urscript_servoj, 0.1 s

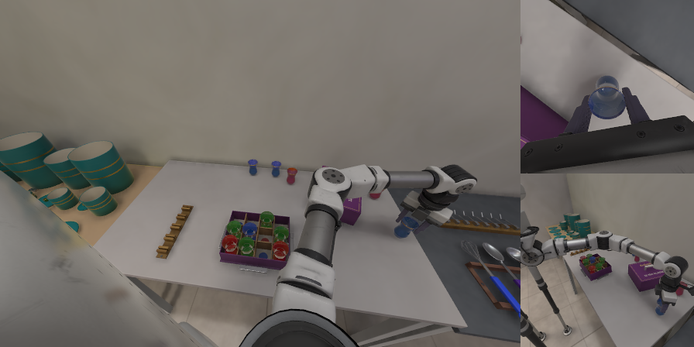R joints -12 90 91 72 90 89 -36, 813 -254 81, 1 0 -100, -40 -92 0, 49. Torso joints 631. Base. Camera 244 41 631, 66 37 -65, 49 -87 0
servoj([-0.2095, 1.5735, 1.5905, 1.2545, 1.5691, 1.5454, -0.6366])
rq_move(143)
set_torso([0.631])
set_base([0.000, 0.000, 0.0000])

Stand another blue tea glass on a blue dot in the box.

servoj([-0.2805, 1.6165, 1.5593, 1.3591, 1.5354, 1.5845, -0.6707])
rq_move(156)
